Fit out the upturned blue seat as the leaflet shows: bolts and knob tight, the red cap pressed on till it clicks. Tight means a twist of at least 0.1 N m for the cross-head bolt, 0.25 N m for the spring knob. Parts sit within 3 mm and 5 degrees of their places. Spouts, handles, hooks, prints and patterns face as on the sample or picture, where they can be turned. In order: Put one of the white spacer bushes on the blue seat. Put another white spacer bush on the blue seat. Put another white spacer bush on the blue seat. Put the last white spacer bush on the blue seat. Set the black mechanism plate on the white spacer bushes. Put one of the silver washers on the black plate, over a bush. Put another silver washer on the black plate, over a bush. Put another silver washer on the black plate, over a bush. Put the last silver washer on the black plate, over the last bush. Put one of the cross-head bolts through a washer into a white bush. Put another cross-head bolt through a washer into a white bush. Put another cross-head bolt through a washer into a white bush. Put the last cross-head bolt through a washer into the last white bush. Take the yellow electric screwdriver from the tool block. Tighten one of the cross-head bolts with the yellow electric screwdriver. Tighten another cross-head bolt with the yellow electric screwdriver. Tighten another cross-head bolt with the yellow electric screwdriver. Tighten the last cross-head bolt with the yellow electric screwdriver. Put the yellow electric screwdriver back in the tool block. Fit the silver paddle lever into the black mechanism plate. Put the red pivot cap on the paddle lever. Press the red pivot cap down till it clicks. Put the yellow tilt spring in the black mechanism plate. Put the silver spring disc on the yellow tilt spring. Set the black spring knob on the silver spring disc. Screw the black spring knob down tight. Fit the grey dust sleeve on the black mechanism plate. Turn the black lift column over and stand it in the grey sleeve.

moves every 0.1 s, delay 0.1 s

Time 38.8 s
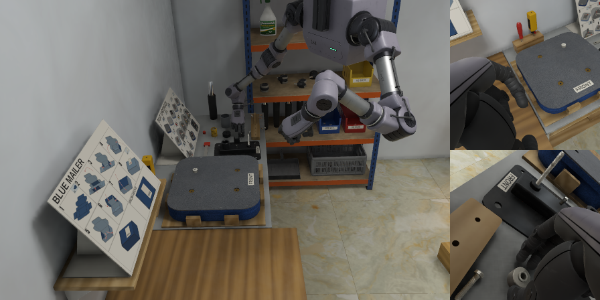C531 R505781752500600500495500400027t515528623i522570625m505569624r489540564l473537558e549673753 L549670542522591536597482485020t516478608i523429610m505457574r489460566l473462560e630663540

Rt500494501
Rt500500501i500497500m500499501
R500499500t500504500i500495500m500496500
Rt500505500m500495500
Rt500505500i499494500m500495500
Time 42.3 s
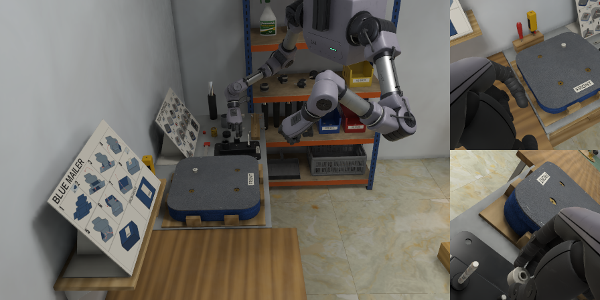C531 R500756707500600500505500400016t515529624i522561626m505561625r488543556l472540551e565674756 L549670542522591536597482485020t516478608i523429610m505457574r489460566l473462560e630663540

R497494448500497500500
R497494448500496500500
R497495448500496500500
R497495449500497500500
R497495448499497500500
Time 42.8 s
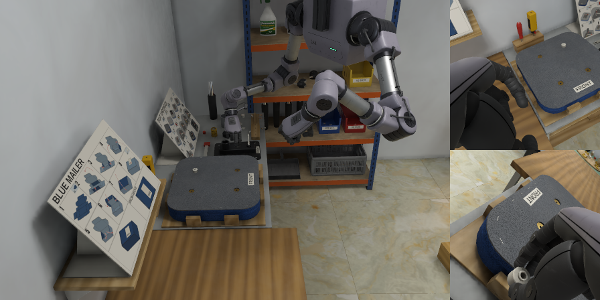C531 R498753677500600500512500401016t515529624i522561626m505561625r488543556l472540551e565688730 L549670542522591536597482485020t516478608i523429610m505457574r489460566l473462560e630663540

R496495448500497500500
R496495449500496500500
R497494451500496500500
R498495453500497500500
R498497460500498501500
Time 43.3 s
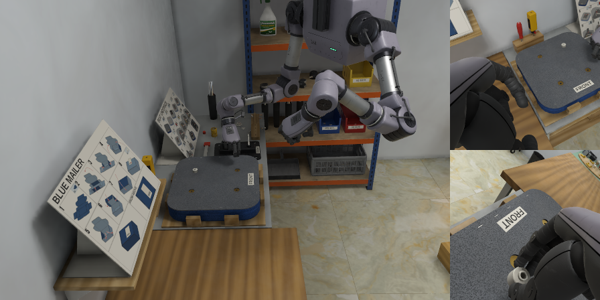C531 R495750652500600500518500402016t515529624i522561626m505561625r488543556l472540551e562692702 L549670542522591536597482485020t516478608i523429610m505457574r489460566l473462560e630663540

R498500470500498501500
R499505483
R499509494
R500507500
hold
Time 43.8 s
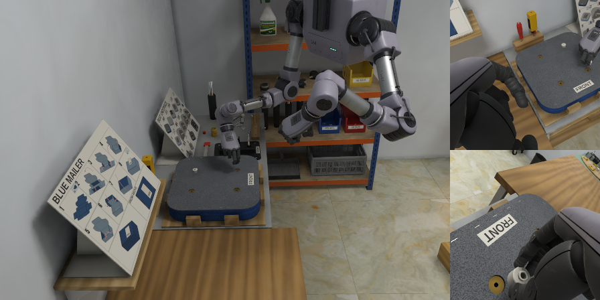C531 R494752638500600500521500402016t515529624i522561626m505561625r488543556l472540551e560690689 L549670542522591536597482485020t516478608i523429610m505457574r489460566l473462560e630663540

hold
hold
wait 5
R501504500
R502509500
R504514499t501512497
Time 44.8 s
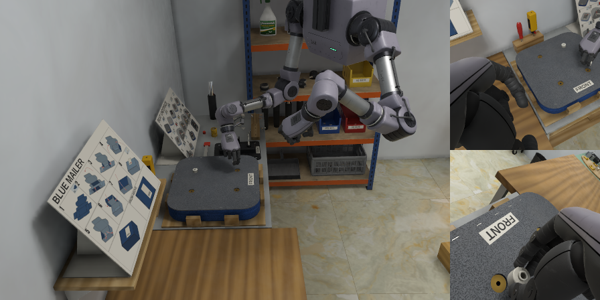C531 R494753638500600500521500402016t515529624i522561626m505561625r488543556l472540551e560690689 L549670542522591536597482485020t516478608i523429610m505457574r489460566l473462560e630663540

R505516499
R504517500
R502516500
R500511500
R500506500
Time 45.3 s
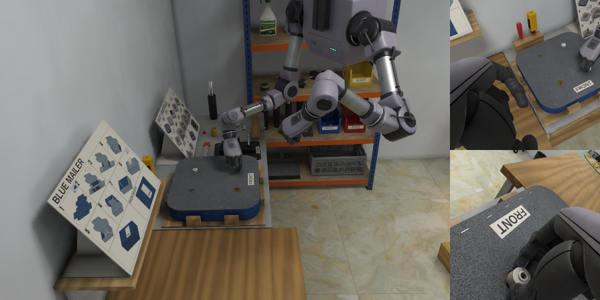C531 R496762638500600500521500402016t514529624i522561626m505561625r488543556l472540551e559690688 L549670542522591536597482485020t516478608i523429610m505457574r489460566l473462560e630663540

R500502500
hold
R501501500
hold
Rt502509498i499493498m500497499
Rt501503499i500498499m500499499
Rt500499500i500501500m500501500
hold
Ri500501500m500501500
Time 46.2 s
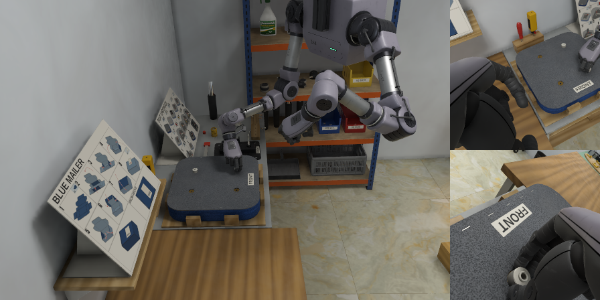C531 R496762638500600500521500402019t514527624i522561626m505561625r488543556l472540551e559690688 L549670542522591536597482485020t516478608i523429610m505457574r489460566l473462560e630663540

Rt500499500i500501500m500501500
Rt500497500i500504500m500504500
Rt500493500i501510500m500508500r500499503l500499502
Rt501492500i501513500m500508500r500499505l500499504
Rt501493499i501511499r500499505l500499504
Rt501495499i501507499r500499506l500499505
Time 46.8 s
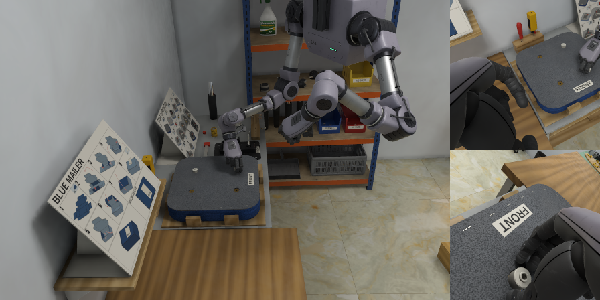C531 R496763638500600500521500402035t515521624i523571625m505570625r488542559l473539553e559690688 L549670542522591536597482485020t516478608i523429610m505457574r489460566l473462560e630663540

Rt500499500r500499505l500499504
Rt500504501i500498501r500499505l500499504
hold
hold
Ri500499500m500499500
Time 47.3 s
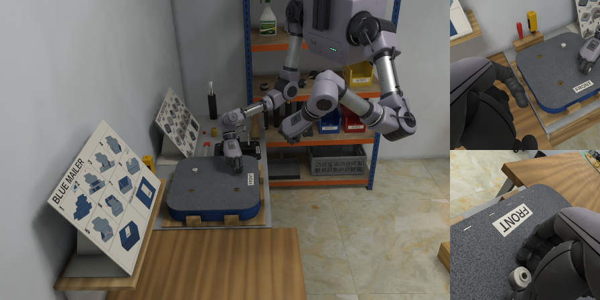C531 R496762638500600500521500402037t515521625i523574626m505571625r489540566l473538559e559690688 L549670542522591536597483485020t516478608i523429610m505457574r489460566l473462560e630663540

Rt500507498i500497499m500497499r500500498l500500499
Rt501512498i500495499m500495499r500500497l500500497
Rt500501500i500498500m500501500r500499500l500500501
Rt500496501m500503501
Rt499494501r500500502l500500502
R500495500t500495500
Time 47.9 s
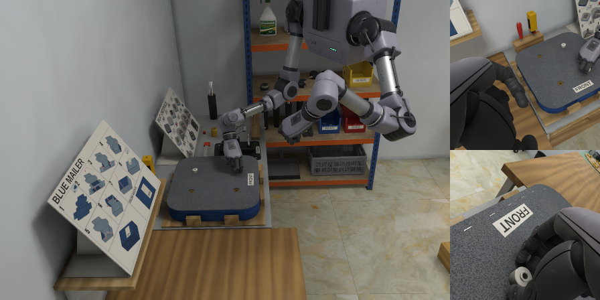C531 R496763638500600500521500402029t515526624i523570625m505570625r489540565l473538559e559690688 L549670542522591536597482485020t516478608i523429610m505457574r489460566l473462560e630663540

R500489500t500496500
R500481500t500499500
R500474500t500501500
R500467500
R500463500
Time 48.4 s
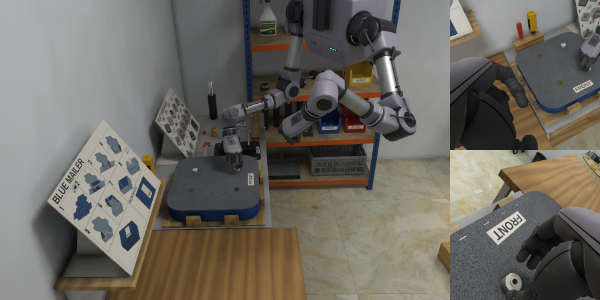C531 R496755638500600500521500402034t515522624i523571625m505571625r489540566l473538560e561690689 L549670542522591536597482485020t516478608i523429610m505457574r489460566l473462560e630663540

R500468500
R500475500
R500487500
hold
hold
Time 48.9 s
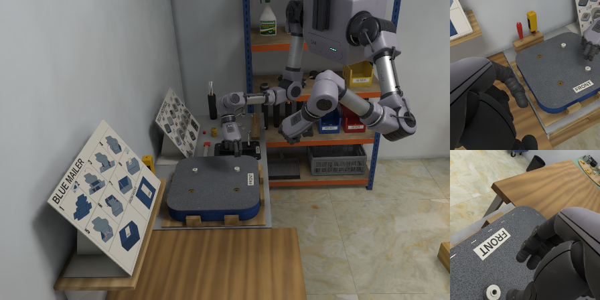C531 R496740638499600500521500402033t515522624i523571625m505571625r489540566l473538560e563690688 L549670542522591536597482485020t516478608i523429610m505457574r489460566l473462560e630663540

hold
B499497497
B497490489
B494479478
B490467466
B486456455
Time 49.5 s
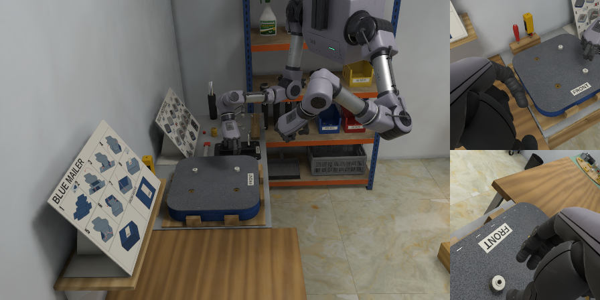C531 R495740645500600500518500402033t515523624i523571625m505571625r489540566l473538560e563690694 L544670547523591535597482482020t516478608i523429610m505457574r489460566l473462560e625663543

B483448446
B482443440
B480439436
B479438434
B479439435
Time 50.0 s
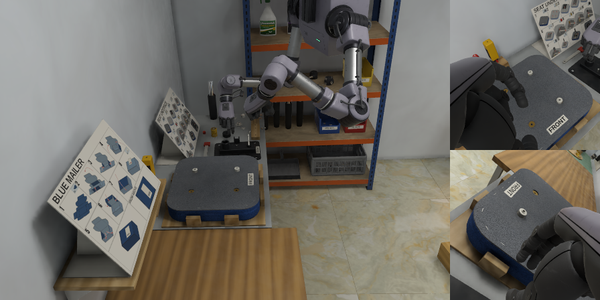C531 R491740698500600500497500400033t515523624i523571625m505571625r489540566l473538560e568690732 L520670593530591530591482463020t516478608i523429610m505457574r489460566l473462560e598663572

B480441438
B482446443
B485453450
B487461458
B491470468
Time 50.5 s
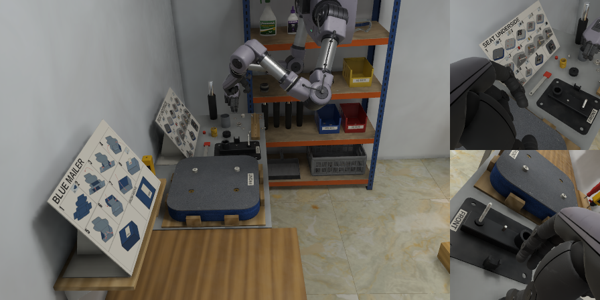C531 R499740752500600500477500403033t515523624i523571625m505571625r489540566l473538560e582690771 L505671642535591523582482445020t516478608i523429610m505457574r489460566l473462560e576663609

B495482481
B498493492
hold
hold
hold
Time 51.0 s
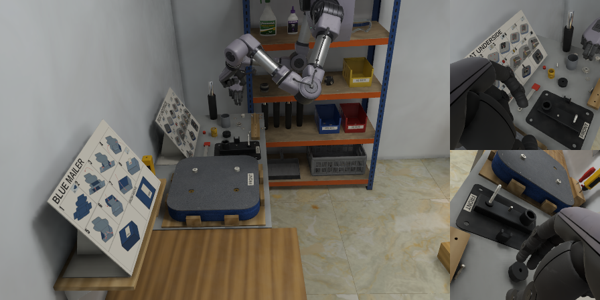C531 R505740772500600500469500405033t515523624i523571625m505571625r489540566l473538560e588690782 L502670662537591520577482438020t516478608i523429610m505457574r489460566l473462560e571663620

hold
hold
hold
R499500510t500496500i500504500m500504500
R499500522i500505500
